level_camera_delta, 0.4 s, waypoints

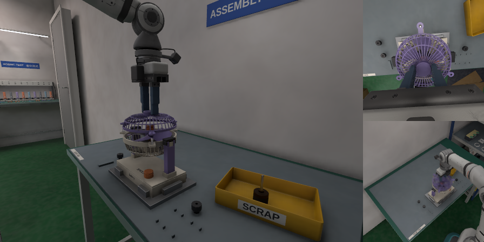R -87 65 493, 0 100 0, 68 0 -73, 35. Base. Camera 275, 0 19 98, 100 -1 0

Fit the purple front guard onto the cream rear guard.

R500503500500500500494
